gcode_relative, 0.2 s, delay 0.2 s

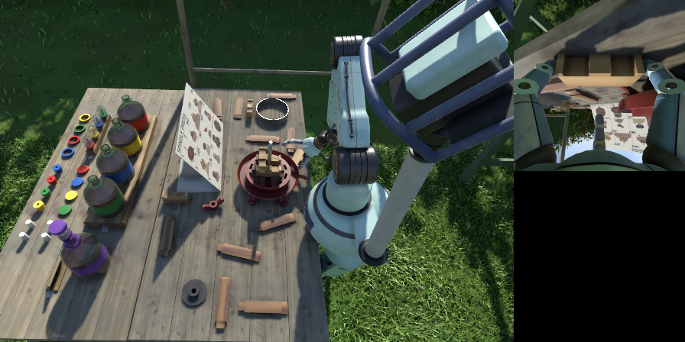R 99 -354 37, 54 -23 -81, 72 62 30, 126, tips 0 -69 147, 60 35 147, -65 37 147. Base. Camera 290 618 1165, -1 -61 -79, -100 -2 3

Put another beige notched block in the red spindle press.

G91 G1 X0.0 Y0.0 Z0.0 A0.0 B0.0 C0.0 S120.3
M100 (thumb) 0.0 3.2 0.4
